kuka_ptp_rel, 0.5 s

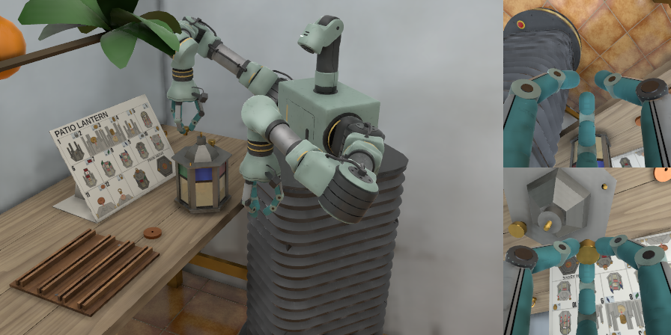R joints 130 46 -104 121 -95 111 -136, 373 -210 264, 0 -2 -100, 99 -16 0, 18, tips 0 -17 146, 16 9 146, -14 8 145. L joints 100 54 -72 133 -115 131 61, 337 235 209, 0 0 -100, 90 44 0, 19, tips 0 18 146, 15 -9 146, -14 -9 147. Torso joints 291. Base. Camera 831 1256 854, -38 -82 -43, -91 41 1

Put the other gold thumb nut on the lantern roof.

R: PTP_REL {A1 -5.61, A2 -3.94, A3 0.51, A4 2.15, A5 -2.04, A6 -5.71, A7 -3.51}
R: GRIP(3.9)
L: PTP_REL {A1 0.00, A2 0.02, A3 0.04, A4 0.07, A5 0.03, A6 0.01, A7 0.05}
L: GRIP(19.2)
